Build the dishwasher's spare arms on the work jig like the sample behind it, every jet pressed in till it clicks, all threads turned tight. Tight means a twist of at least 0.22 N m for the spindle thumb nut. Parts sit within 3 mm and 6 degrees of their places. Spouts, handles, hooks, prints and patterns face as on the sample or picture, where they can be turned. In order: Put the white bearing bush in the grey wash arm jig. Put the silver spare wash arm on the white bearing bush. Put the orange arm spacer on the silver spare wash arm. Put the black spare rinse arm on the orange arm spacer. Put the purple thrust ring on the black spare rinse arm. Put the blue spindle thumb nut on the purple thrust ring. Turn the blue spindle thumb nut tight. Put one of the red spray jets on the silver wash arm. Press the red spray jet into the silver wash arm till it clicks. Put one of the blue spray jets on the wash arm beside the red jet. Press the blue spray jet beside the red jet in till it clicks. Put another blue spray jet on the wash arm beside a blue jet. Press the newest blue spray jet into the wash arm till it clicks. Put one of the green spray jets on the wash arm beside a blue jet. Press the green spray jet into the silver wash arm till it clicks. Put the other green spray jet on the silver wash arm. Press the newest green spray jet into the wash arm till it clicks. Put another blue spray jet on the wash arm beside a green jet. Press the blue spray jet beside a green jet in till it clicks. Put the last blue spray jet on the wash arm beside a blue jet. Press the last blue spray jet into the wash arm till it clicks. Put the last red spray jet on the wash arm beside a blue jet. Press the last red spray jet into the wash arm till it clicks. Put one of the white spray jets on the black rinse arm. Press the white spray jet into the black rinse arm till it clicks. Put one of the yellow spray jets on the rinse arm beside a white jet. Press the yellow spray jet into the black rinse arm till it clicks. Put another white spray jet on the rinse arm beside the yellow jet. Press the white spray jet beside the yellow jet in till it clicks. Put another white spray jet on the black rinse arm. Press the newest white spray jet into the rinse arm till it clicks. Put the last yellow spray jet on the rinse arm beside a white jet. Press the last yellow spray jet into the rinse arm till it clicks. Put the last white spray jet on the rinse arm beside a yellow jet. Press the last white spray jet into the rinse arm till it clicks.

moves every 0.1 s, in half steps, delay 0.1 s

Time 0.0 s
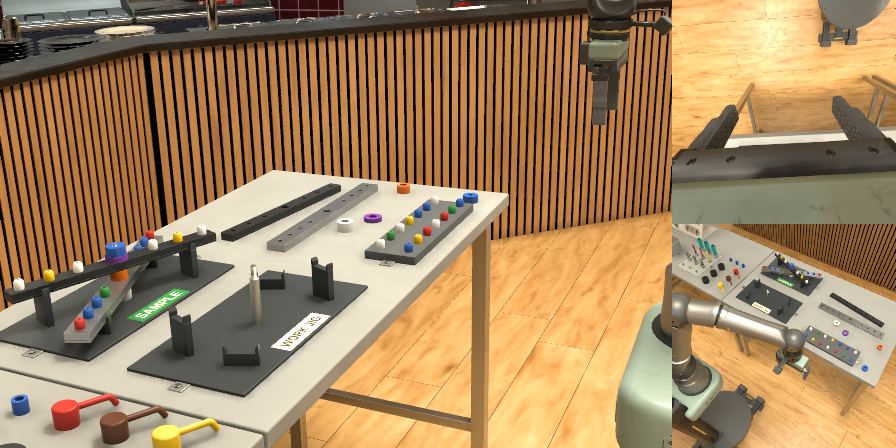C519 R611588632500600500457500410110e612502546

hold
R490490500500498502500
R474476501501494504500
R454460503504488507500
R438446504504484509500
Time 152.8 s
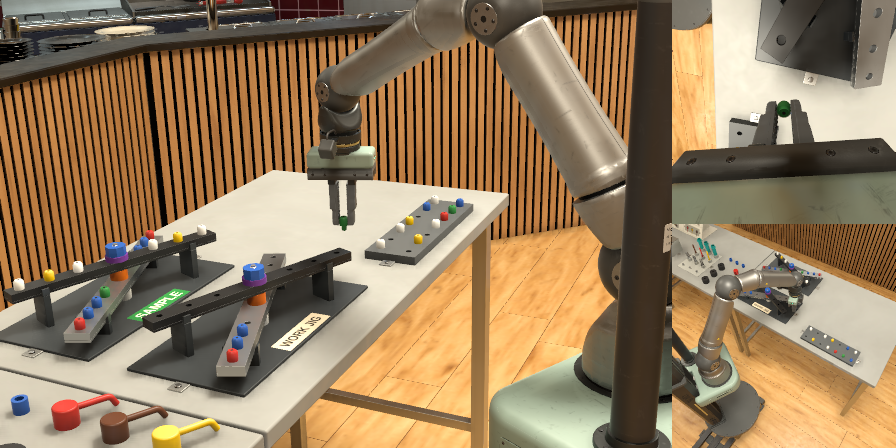C519 R496628618500600500401500514015e555533559

R450490412500492500500
R448490412498490500500
R448490412498490500500
R450490410500492500500
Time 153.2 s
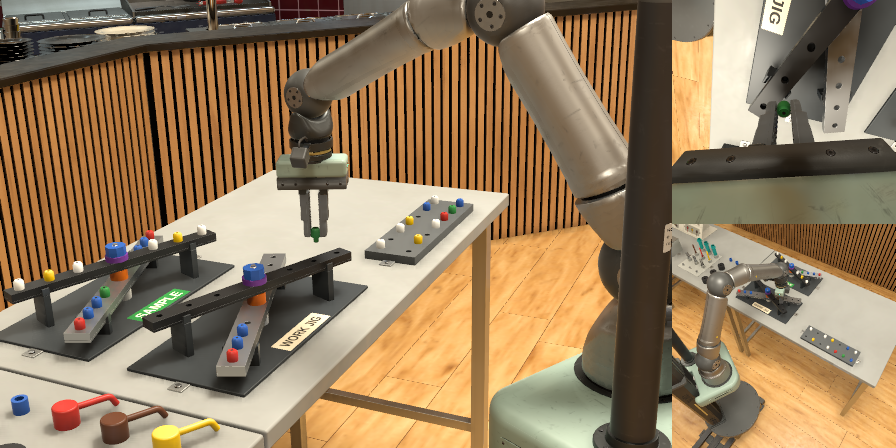C519 R483625596500600500400500506015e554532552

R450490410500492500500
R448490412500492500500
R448490412500492500500
R450490410500490500500
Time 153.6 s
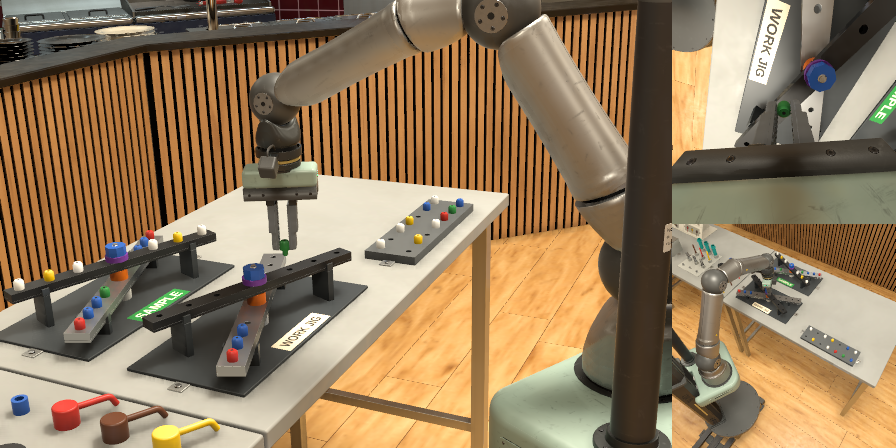C519 R473623578500600500400500501015e551532545

R450500414498490500500
R451516418498492500500
R464550440500494500500
R481574465
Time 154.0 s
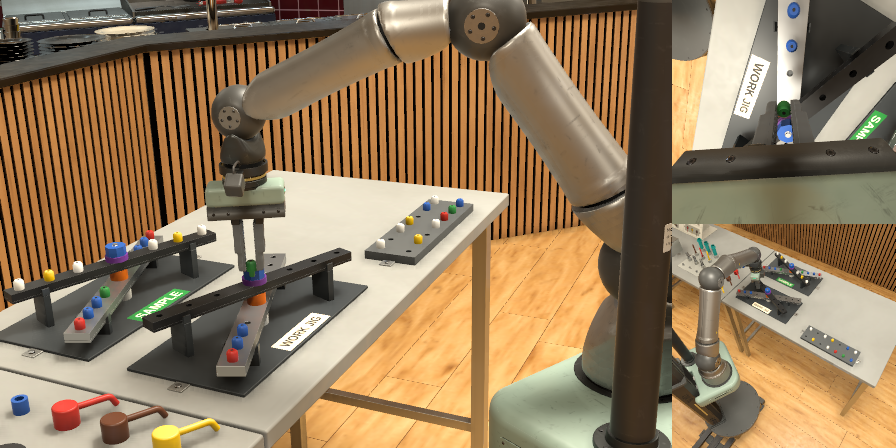C519 R462630560501600500400501494015e544535540

R491572485e472520491
R497552495
R502528500
hold
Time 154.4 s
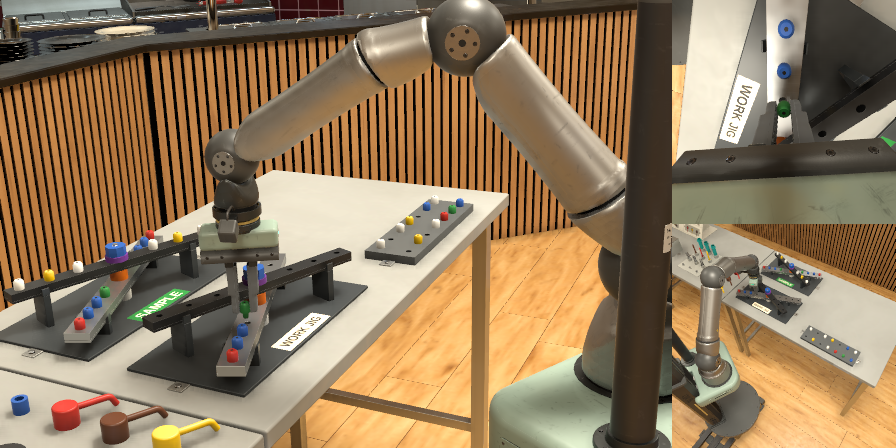C519 R462640559500600500400500494015e539539540

hold
hold
R498500500
R498502500
R500506500
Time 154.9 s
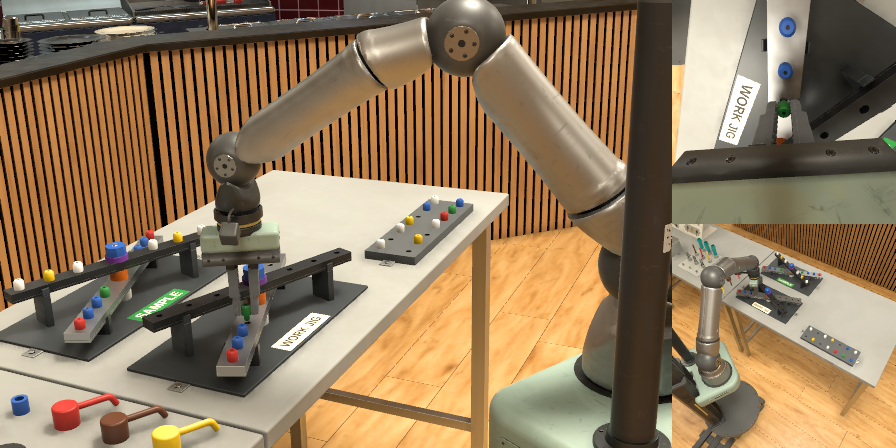C519 R462639559500600500400500494015e539539540

R502508500
R500510500
R500510500
hold
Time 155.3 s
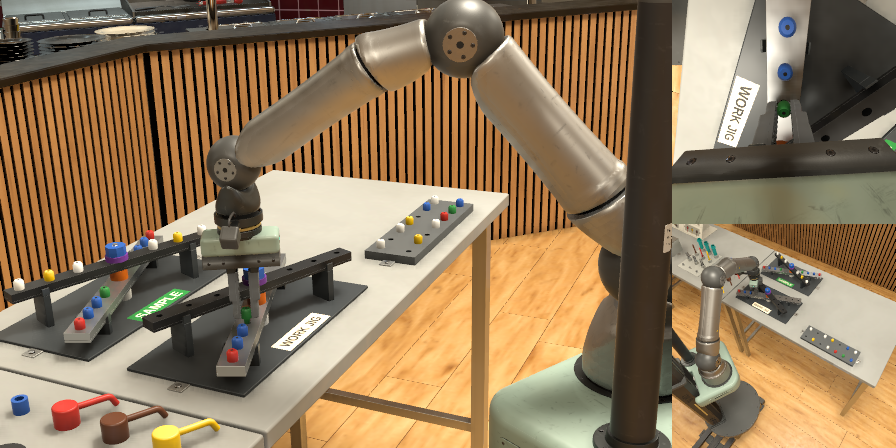C519 R462642559500600500400500494015e539539540

R500502500
hold
hold
R500504500
R500506500500500500510
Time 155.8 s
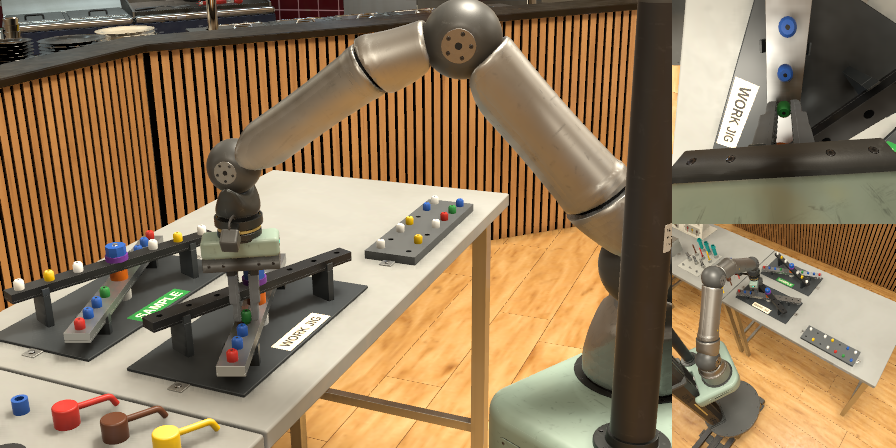C519 R462642559500600500400500494015e538540540

hold
hold
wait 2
R500490500
R500482500
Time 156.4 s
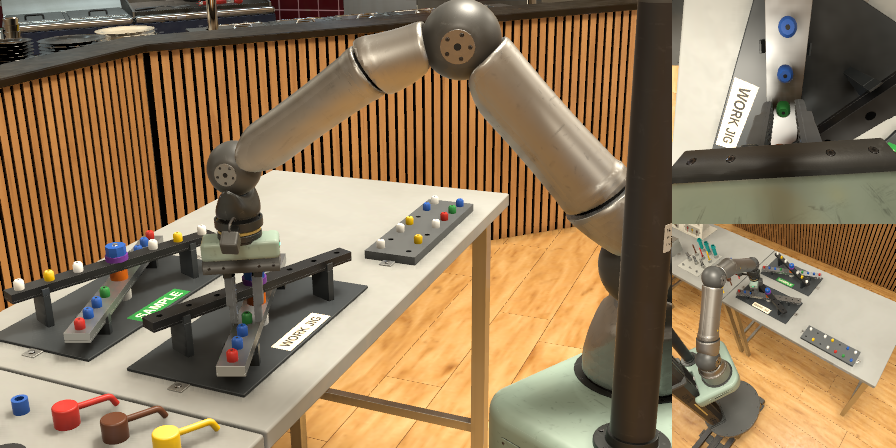C519 R462642559500600500400500494025e539540540

R502482500
R502486500500498500500
R500492500
hold
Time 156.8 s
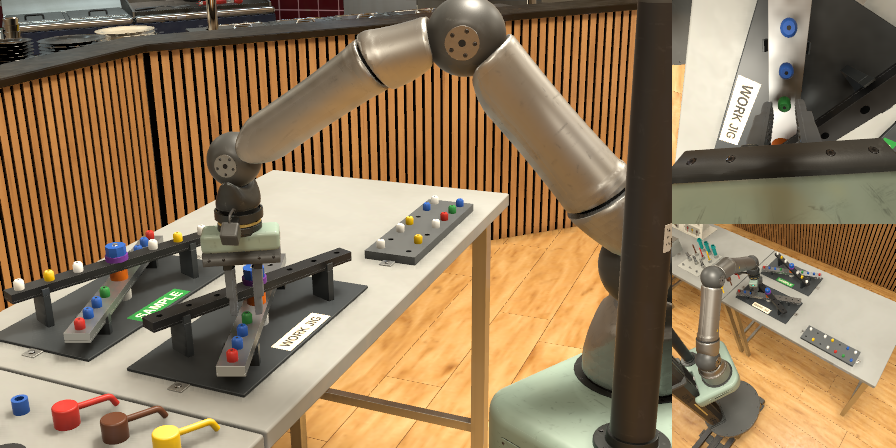C519 R462639559500600500400500493025e540538540

R500500500
R500500500500500500475
hold
hold
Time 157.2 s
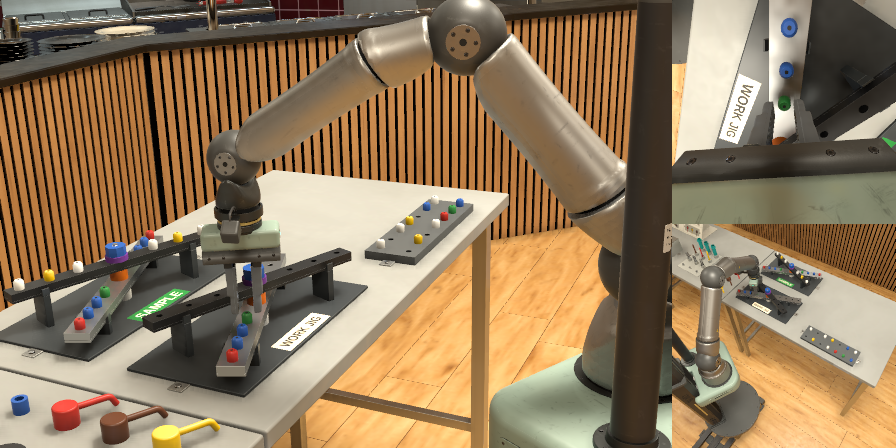C519 R462639559500600500400500493000e540539540

hold
R500502500
R500510500
R500518500
R500522500
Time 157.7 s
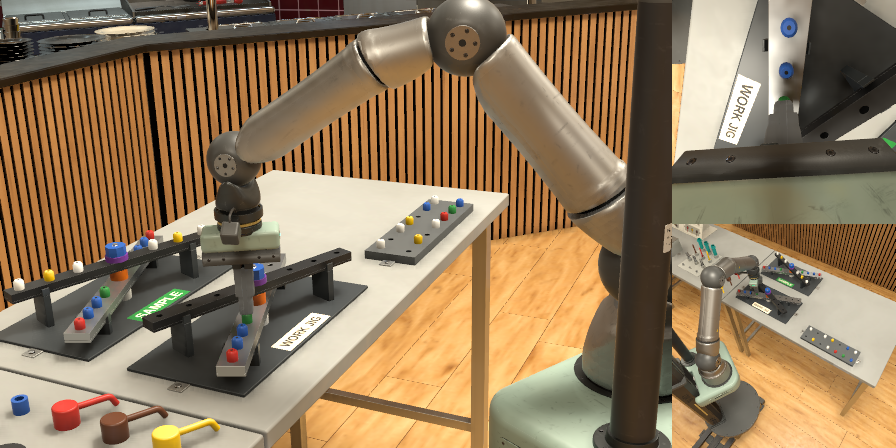C519 R462639559500600500400500493000e539539540

R500528500
R500530500
R500534500
hold
hold
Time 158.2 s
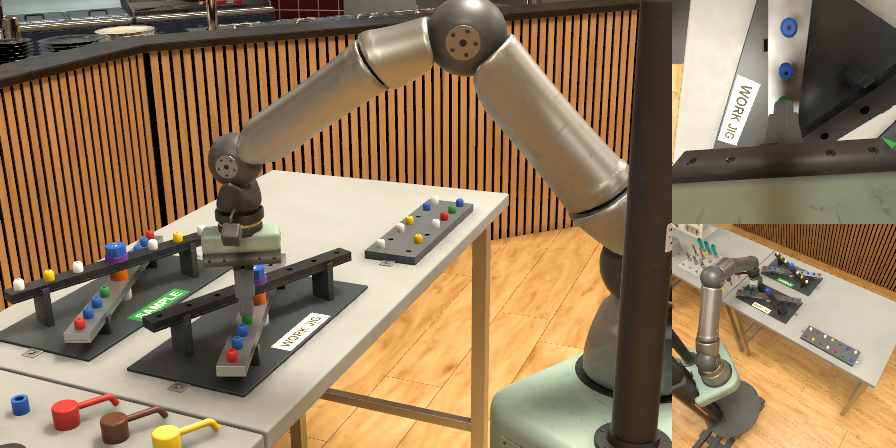C519 R462640559499600500400499493000e539539540

R500516500
R500496500
R500478500
R500456502
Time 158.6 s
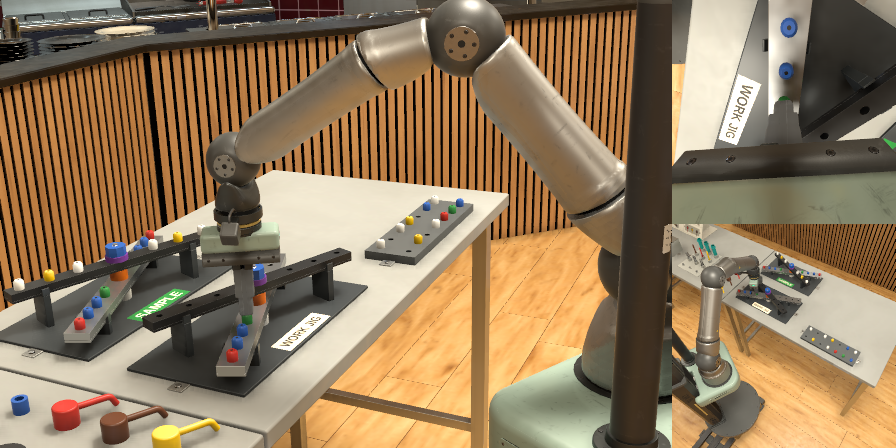C519 R462638559500600500400500493000e540538540

R503440504
R508432511500502500530
R523436536500504500500
R541454563500504500500
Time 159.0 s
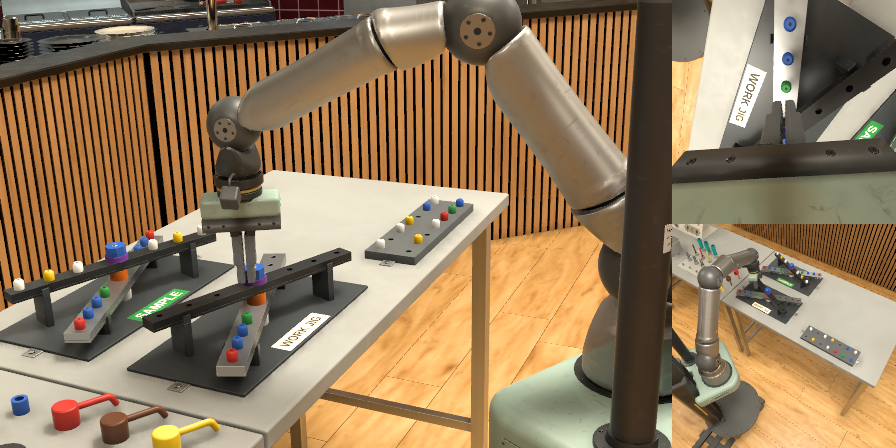C519 R464624563500600500400500495030e546534540

R552482577500506500500
R555502583500506500500
R556512587500506500500
R558514586500506500500
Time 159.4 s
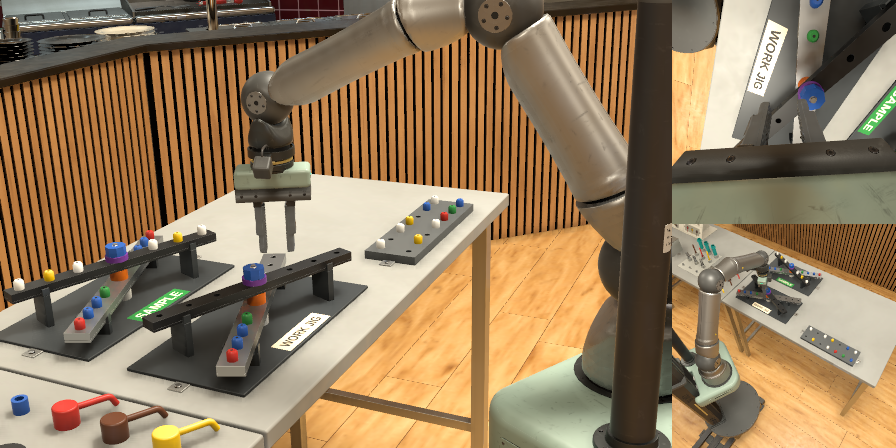C519 R478623583500600500400500500030e553531545

R558514586500506500500
R556514587500506500500
R556514587500506498500
R556514587500508498500
